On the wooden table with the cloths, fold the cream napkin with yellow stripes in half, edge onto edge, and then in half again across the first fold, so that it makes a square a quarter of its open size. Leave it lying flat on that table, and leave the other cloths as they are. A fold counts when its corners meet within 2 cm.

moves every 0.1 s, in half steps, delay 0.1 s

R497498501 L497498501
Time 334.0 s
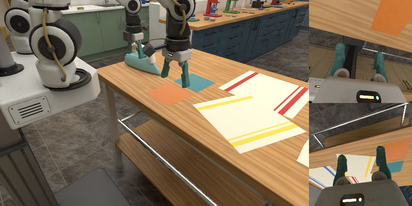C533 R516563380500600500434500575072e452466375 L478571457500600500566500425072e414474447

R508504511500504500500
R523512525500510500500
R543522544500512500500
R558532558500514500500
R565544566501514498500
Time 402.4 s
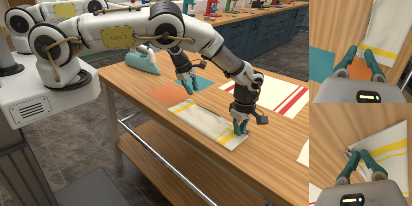C533 R576614380506599491413501450001e506522372 L542599428542589484428523434018e447524446

hold
hold
hold
R497502501500500500540
R497502501500500500540
R497500501500500500540
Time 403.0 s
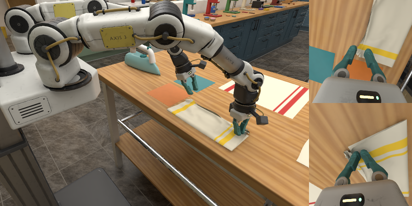C533 R576614380506599492413501450001e506522372 L542599428542589484428523434018e447524446

R496500500500500500540
R496502498500500500540
R495506497500500500528
R496504498
R496500498
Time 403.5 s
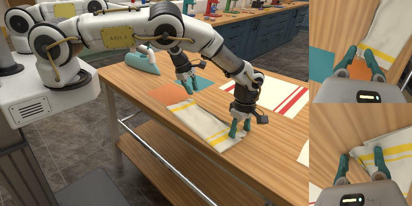C533 R576614380506599491413501450061e506522372 L542599428542589484428523434018e447524445

hold
hold
hold
R496502500
hold
hold
R496500498
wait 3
R497488501 L496508507495490502489
R497478501 L496518513487480503500
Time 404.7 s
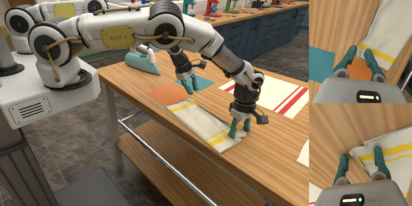C533 R576614380506599491413501450062e506522372 L542599428542589484428523434018e447524446

R498470499 L495528515483474503500
R496470500 L495532511481474502500
R496470500 L496534507481476502500
R496476500 L496534504483476503500
R498480499 L496528503483476503500
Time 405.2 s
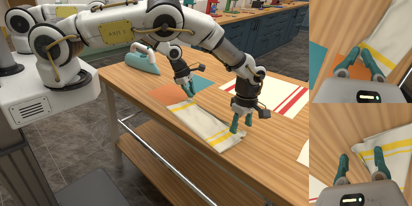C533 R576608380507599492413501450062e505517372 L542607431544588481443510419004e447529448

R497486501 L496520500483476503500
L497508501490486502500
L496502500496494500500
hold
hold
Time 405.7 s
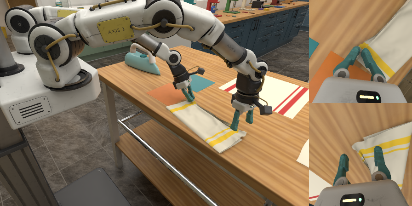C533 R576605380506599492413501450062e504515372 L542612431545587478456500410004e447533448

L496498500
L496506500500502500500
L496514500
L494514499
L494508499
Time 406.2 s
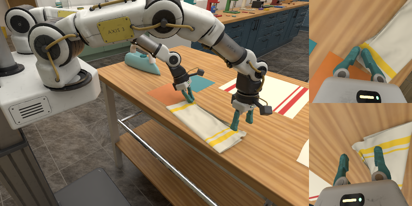C533 R576605380506599492413501450062e504515372 L542613431545586478455500410004e447535448

L494508499
hold
hold
hold
R498496499 L494506499502500501500
L494506499504498500500
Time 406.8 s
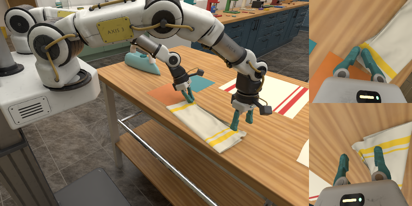C533 R576605380506599492413501450062e504515372 L542613431545586478456500410004e447536448

hold
L494504499
R497498501
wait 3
L496504500500500500516
hold
L494506499
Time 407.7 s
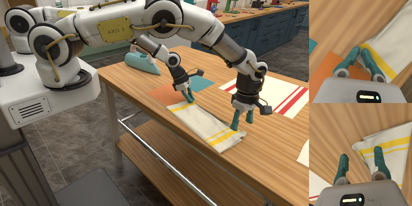C533 R576605380506599492413501450062e504515372 L542613431546586480456502410004e447535447

hold
L493508496
L495506497
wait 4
L495504497
hold
hold
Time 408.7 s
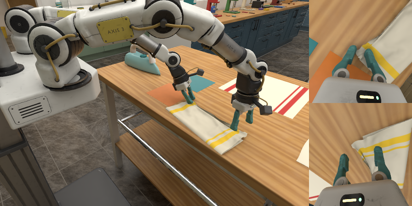C533 R576605380506599492413501450062e504515372 L542613431546586479456502410020e447534447

hold
L496492500
L495488497
L493490492500502504500
L488496488497502510500
L489498490498502508500
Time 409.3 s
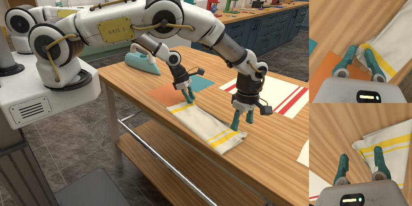C533 R576605380506599492413501450062e504515372 L541612430544587479456501410020e447533447

hold
hold
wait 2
L496502500
L497508501
L497512501498498499500
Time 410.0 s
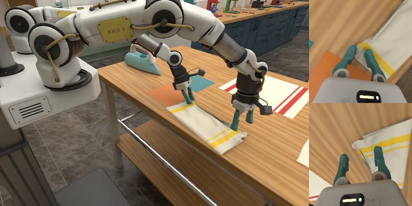C533 R576605380506599492413501450062e504515372 L541613429541588478455499411020e447536446

L496512500
hold
hold
L495508502
hold
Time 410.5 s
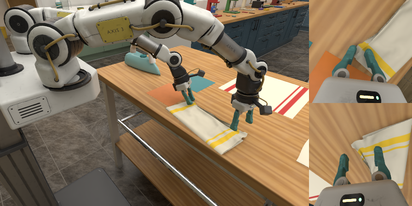C533 R576605379506599492413501450062e504515372 L541613429542588478456499410020e447537446

hold
L493508501502500501500
hold
L495506502
hold
hold
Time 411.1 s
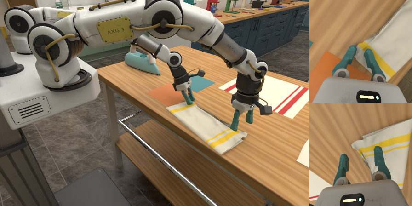C533 R576605380506599492413501450062e504515372 L541613429542588478456499410020e447536446

hold
L494506499503500499528
hold
L495506502500500500500
hold
hold
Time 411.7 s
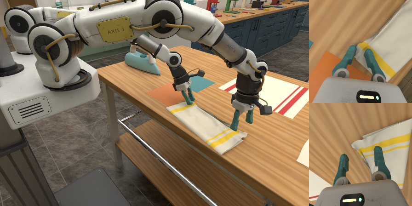C533 R576605380506599492413501450062e504515372 L541613430543588479456499410028e447536446

hold
L494504499
hold
hold
hold
L496486500
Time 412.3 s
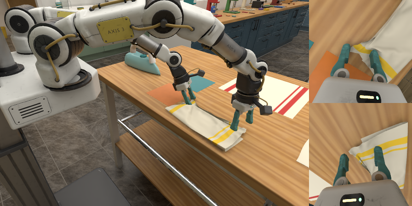C533 R576605380506599492413501450062e504515372 L541613430543588479456500410048e447536446

L494472499
L490454497
L485448495
L487460496
hold
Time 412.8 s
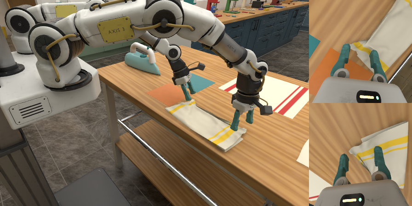C533 R576605380506599492413501450062e504515372 L540605429543588479456500410048e447526448

hold
hold
hold
L482496487504508504480
L469496469506516510500
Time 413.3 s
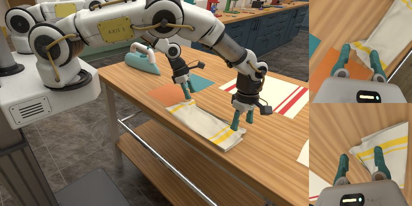C533 R576605380506599492413501450062e504515372 L539604429542588479456499410048e446524448

L458500455507520512500
L455508451509520513500
L460520460510520512500
L470528471510520512500
L482528487507520512500
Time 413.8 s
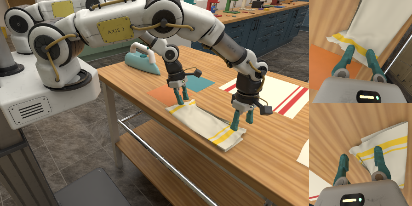C533 R576605379506599492413501450062e504515372 L530608418527594480439501420028e447522443

L489524495507518512500
L494514499505512507500
hold
hold
hold
L496504500
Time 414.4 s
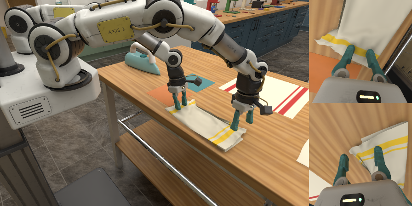C533 R576605380506599492413501450062e504515372 L529611417520596482432500426028e447529440

L496512498
L498516499498500499500
L497510501
L495506502
hold
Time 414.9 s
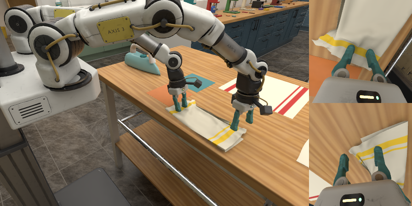C533 R576605379506599492413501450062e504515372 L529613417521596481433500426028e447531440

hold
hold
L493504496502498501500
L487504489502494501500
L478504480499490502500
L472502475499486502500
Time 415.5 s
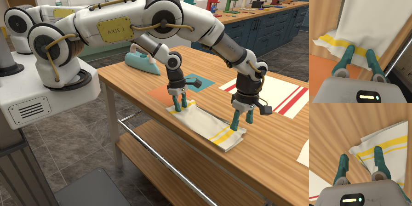C533 R576605380506599492413501450062e504515372 L528613416521596482434500425028e447530440

L471502472500484500500
L470502470500482500500
L472502471500484500500
L478502478500488500500
L483502485499492502500
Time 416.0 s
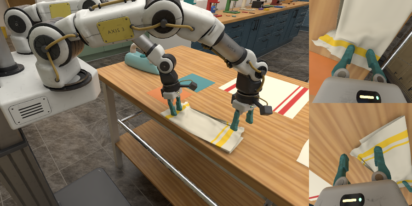C533 R576605379506599492413501450062e504515372 L522613409524596485446500416028e446521435

hold
hold
L494502499
hold
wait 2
R496498504500492500466 L498486504498506499500
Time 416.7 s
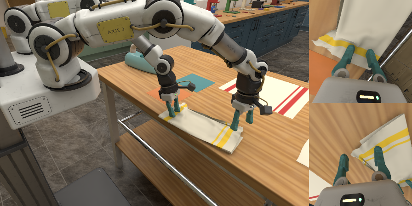C533 R576605380506599492413501450062e504515372 L521613408524596485448500415028e446520435

R495502511502482501500 L502472510497510496500
R493504514501478503500 L515464528497512496500
R492504516501478503500 L525468544497514496500
R492502516501478503500 L536478558497514496500
R494504513502478501500 L537492561497514496500
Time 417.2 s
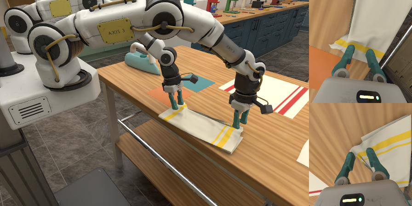C533 R575606383506600493422500437028e504516372 L525607414525595481440500420028e446518440

R494502508502478501500 L531500554498514495500
R496500504501480503500 L523502538498512495500
R496498503501488503500 L511500519
hold
hold
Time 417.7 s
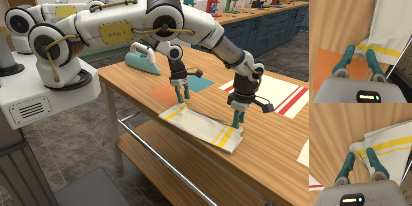C533 R575607384505600495432500426028e505517371 L532608424525594477433500426028e447528446

R496496500501500498500
hold
hold
R499508497 L491504500501502503496
R502516496499500502500 L485510499503502504500
